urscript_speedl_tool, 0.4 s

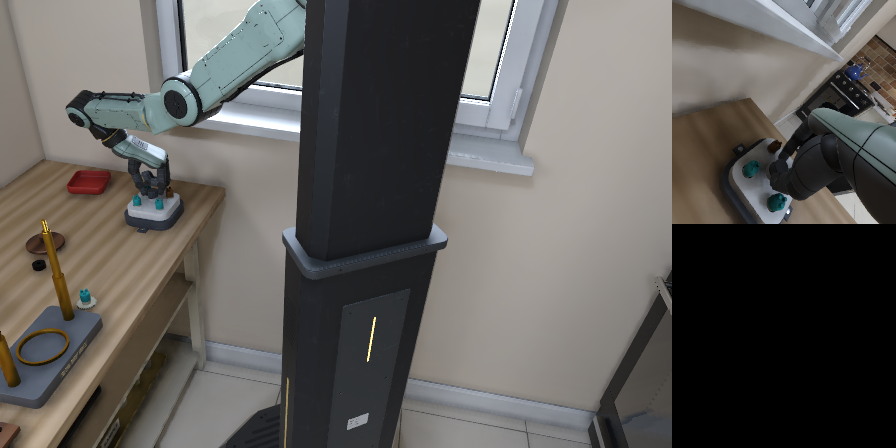R -427 757 1236, 0 100 0, 99 0 16, 10, tips 19 34 149, 21 74 151, 8 52 90, -14 49 79. Base. Camera 841, 4 56 83, 100 -8 0

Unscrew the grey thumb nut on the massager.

speedl(in_tool([0.000, 0.001, -0.001, 0.01, 0.00, -0.72]), a=5)
rq_move(255)
set_thumb([0.002, 0.025, -0.007])
set_index([0.004, -0.026, -0.009])
set_middle([0.000, -0.001, -0.014])
set_ring([0.000, 0.000, -0.011])
set_base([0.000, 0.000, 0.000])
